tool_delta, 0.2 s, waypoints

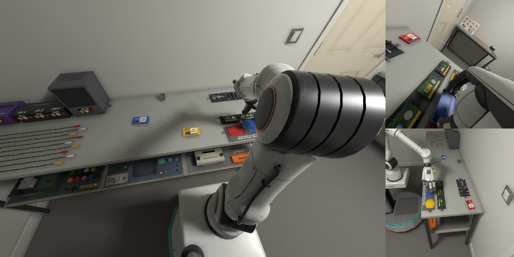R 345 574 531, -2 100 1, 98 2 21, 75, tips 21 16 177, 33 109 178, 9 114 178, -15 61 80, -31 59 72. Base. Camera 636, 0 78 63, 100 0 0

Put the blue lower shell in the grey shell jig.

R480535506499500505485t501514499i499494499m500492499r500500500l501500500 B500500500
